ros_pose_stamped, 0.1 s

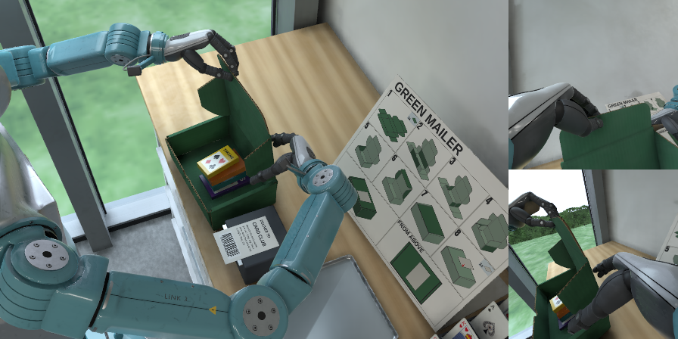R 549 -118 978, -40 68 -61, 87 50 0, 96, tips 16 -10 124, 22 103 125, 4 103 126. L 568 22 1102, 36 -74 -57, -75 13 -65, 0, tips 17 -42 123, 21 -55 126, 5 -51 124. Base. Camera 70 -698 1908, 38 49 -79, 79 -62 -1
right_pose: {position: {x: 0.5494, y: -0.1183, z: 0.9778}, orientation: {x: -0.450, y: -0.778, z: -0.218, w: 0.381}}
right_gripper: {position: 0.0960}
right_thumb: {thumb_x: 0.0155, thumb_y: -0.0100, thumb_z: 0.1237}
right_index: {index_x: 0.0215, index_y: 0.1033, index_z: 0.1249}
right_middle: {middle_x: 0.0041, middle_y: 0.1032, middle_z: 0.1256}
left_pose: {position: {x: 0.5684, y: 0.0222, z: 1.1019}, orientation: {x: 0.469, y: -0.751, z: 0.462, w: 0.048}}
left_gripper: {position: 0.0000}
left_thumb: {thumb_x: 0.0168, thumb_y: -0.0418, thumb_z: 0.1234}
left_index: {index_x: 0.0208, index_y: -0.0552, index_z: 0.1256}
left_middle: {middle_x: 0.0051, middle_y: -0.0513, middle_z: 0.1243}
base: {forward: 0.0000, left: 0.0000, turn_left: 0.000}

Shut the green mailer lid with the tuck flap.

right_pose: {position: {x: 0.5458, y: -0.1181, z: 0.9788}, orientation: {x: -0.450, y: -0.778, z: -0.218, w: 0.381}}
right_thumb: {thumb_x: 0.0156, thumb_y: -0.0099, thumb_z: 0.1237}
right_index: {index_x: 0.0215, index_y: 0.1034, index_z: 0.1249}
right_middle: {middle_x: 0.0041, middle_y: 0.1031, middle_z: 0.1256}
left_pose: {position: {x: 0.5568, y: 0.0232, z: 1.0972}, orientation: {x: 0.431, y: -0.746, z: 0.508, w: -0.002}}
left_thumb: {thumb_x: 0.0184, thumb_y: -0.0706, thumb_z: 0.1085}
left_index: {index_x: 0.0192, index_y: -0.0328, index_z: 0.1146}
left_middle: {middle_x: 0.0050, middle_y: -0.0434, middle_z: 0.1201}
base: {forward: 0.0000, left: 0.0001, turn_left: 0.000}
